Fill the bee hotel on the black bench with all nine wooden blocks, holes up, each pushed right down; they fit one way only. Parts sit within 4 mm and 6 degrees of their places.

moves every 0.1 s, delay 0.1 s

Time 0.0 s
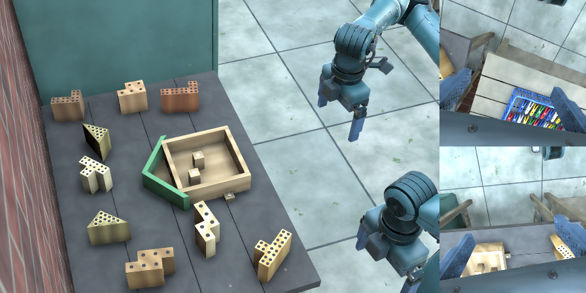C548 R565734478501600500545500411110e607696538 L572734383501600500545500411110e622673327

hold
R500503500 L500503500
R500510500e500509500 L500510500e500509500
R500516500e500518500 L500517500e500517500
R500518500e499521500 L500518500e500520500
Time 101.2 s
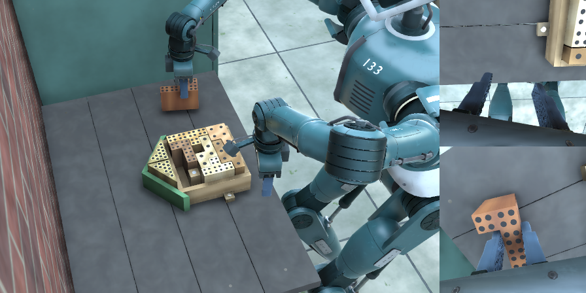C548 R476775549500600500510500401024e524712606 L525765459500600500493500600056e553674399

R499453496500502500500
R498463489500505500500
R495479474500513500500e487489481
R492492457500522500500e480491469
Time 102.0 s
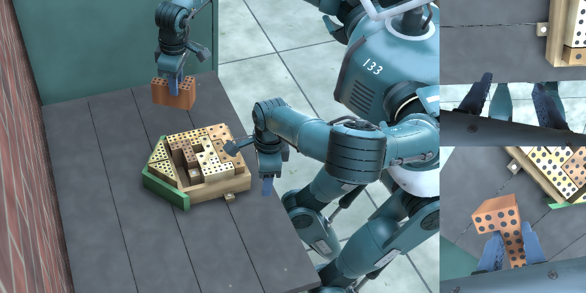C548 R473755524501600500467501406024e513702586 L525765459500600500493500600056e553674399

R506500430500537501500
R508500433500536500500
R510500439499534500500
R511501447499531501500
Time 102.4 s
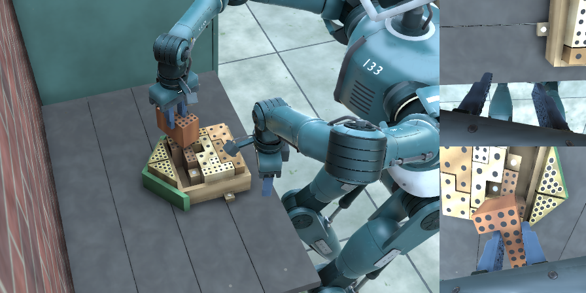C548 R475755494501600501423501436024e508701561 L525765459500600500493500600056e553674399

R509501462499523501500
R505501477499514500500
R502501490500507500500
hold
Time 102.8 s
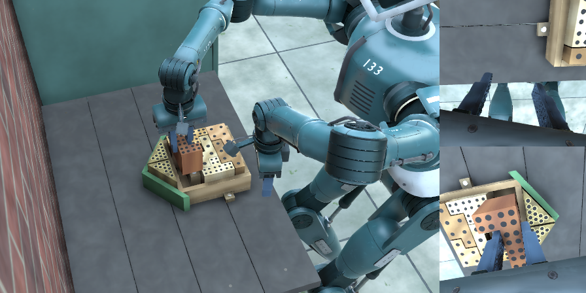C548 R479755477500600500406500466024e509701546 L525765459500600500493500600056e553674399

hold
hold
hold
R499502500
R499504500500499500500
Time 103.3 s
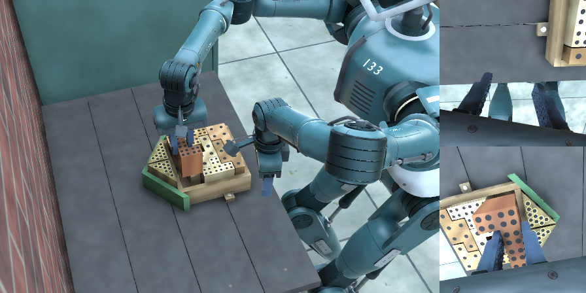C548 R479756476500600500405500468024e509701545 L525765459500600500493500600056e553674399

R499506500
R500506500
R500505499
R500504499
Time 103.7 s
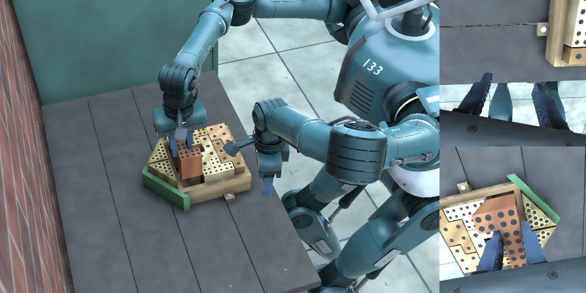C548 R478758476500600500405500468024e509702545 L525765459500600500493500600056e553674399

R500504500
R500505500
hold
R500501500
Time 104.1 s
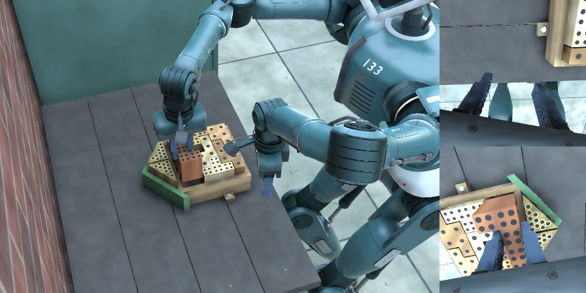C548 R478760476500600500405500467024e509703544 L525765459500600500493500600056e553674399

hold
hold
R501501502501500499500
R502504503
R502507502
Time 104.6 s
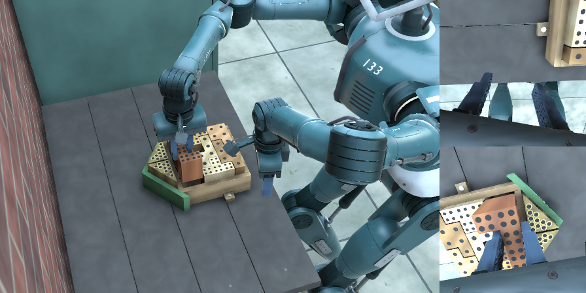C548 R479761476501600501405501468024e508704544 L525765459500600500493500600056e553674399

R500508501
R500509500
R500511500
R500515500
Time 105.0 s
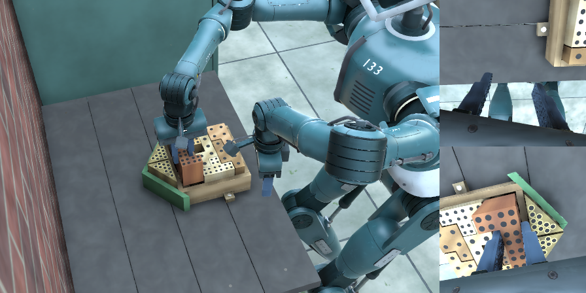C548 R479765477501600501405501468024e508705545 L525765459500600500493500600056e553674399

R500518500
R500518500
R500516500
R500514500
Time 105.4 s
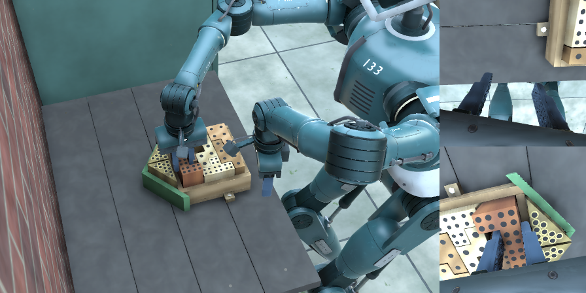C548 R479772477501600501405501468024e508709545 L525765459500600500493500600056e553674399

R500511500
R500507500
R500505500
R500503500
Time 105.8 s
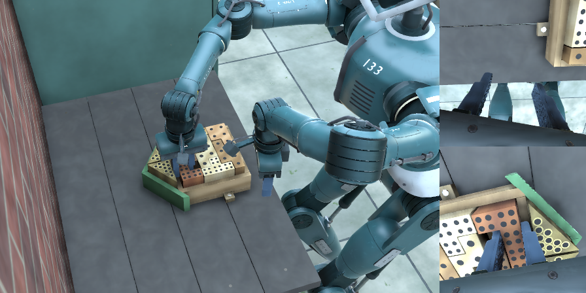C548 R479777477501600501405501467024e508712544 L525765459500600500493500600056e553674399

hold
hold
R500503500500500500510
R500503500500500500507
hold
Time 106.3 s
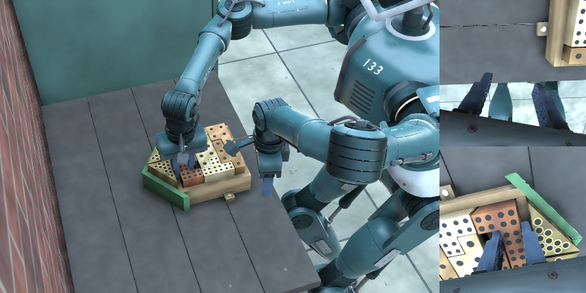C548 R479777477501600501405501467028e508712544 L525765459500600500493500600056e553674399

hold
hold
hold
R500492500 L500495500500500500540
R500481500 L500490500500500500540
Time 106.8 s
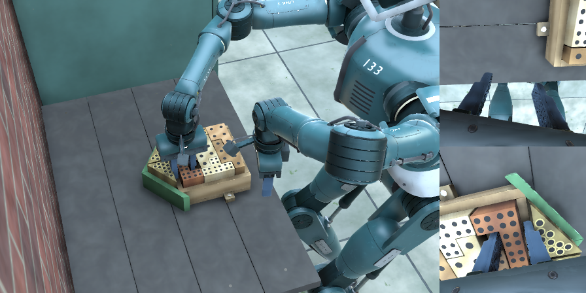C548 R479778477501600501405501467031e508712544 L525765459500600500493500600056e553674399

R500466500 L500481500499500500540
R500455499 L500473500500500500540
R500448499 L499469500500500500532
R501450500499500501540 L500470499
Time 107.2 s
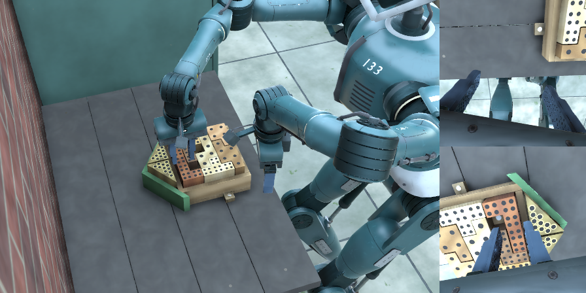C548 R479762477501600501405501467031e508706545 L525755459500600500493500600091e556671398

R501462500499500501540 L500478500
R500476500500500500540 L500486500
R500489500500500499540 L499494500
R499497500500500500540
